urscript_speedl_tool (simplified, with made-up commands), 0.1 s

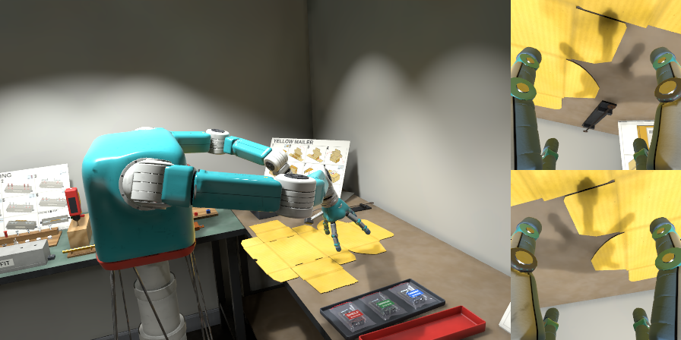R 247 542 1184, 41 89 17, 52 -39 76, 126, tips 0 -73 123, 72 0 123, 0 72 123, -72 0 123. L 135 538 1463, 41 89 18, -91 39 17, 126, tips 0 73 123, 73 0 123, 0 -73 123, -73 0 123. Base. Camera 1461, -2 26 97, 100 8 0

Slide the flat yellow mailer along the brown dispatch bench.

right: speedl(in_tool([-0.003, 0.002, 0.016, -0.03, -0.01, 0.00]), a=5)
right: rq_move(0)
right: set_thumb([0.000, 0.000, 0.000])
right: set_index([0.000, 0.000, 0.000])
right: set_middle([0.000, 0.000, 0.000])
right: set_ring([0.000, 0.000, 0.000])
left: speedl(in_tool([-0.001, -0.002, 0.021, 0.00, 0.00, 0.00]), a=5)
left: rq_move(0)
left: set_thumb([0.000, 0.000, 0.000])
left: set_index([0.000, 0.000, 0.000])
left: set_middle([0.000, 0.000, 0.000])
left: set_ring([0.000, 0.000, 0.000])
set_base([0.000, 0.000, 0.00])
